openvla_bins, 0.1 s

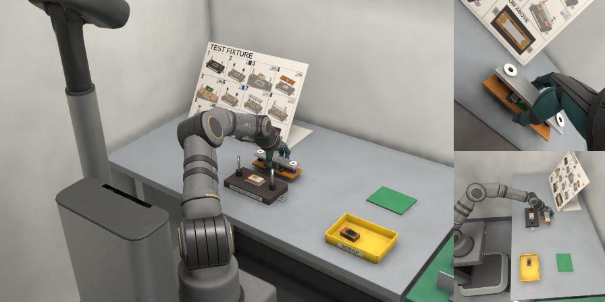R 154 46 1752, 5 86 50, 65 -41 64, 50, tips 13 8 104, 20 71 105, 5 71 105. Base. Camera 952, -5 -86 -50

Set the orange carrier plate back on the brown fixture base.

128 125 126 128 128 128 114 128 128 128 128 128 128 128 128 128 128 128 128
